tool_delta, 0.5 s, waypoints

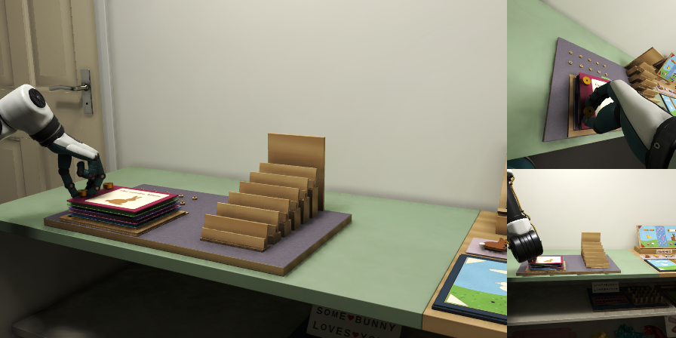R -385 320 1197, -1 100 1, 84 0 55, 16, tips 15 32 124, 24 63 125, 6 63 125, -10 43 57, -22 42 52. Base. Camera 400, 0 23 97, 100 1 0

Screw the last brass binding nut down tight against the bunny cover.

R500502500499499625486t500504499i499498500m500495499r501499500l500499501 B500499500
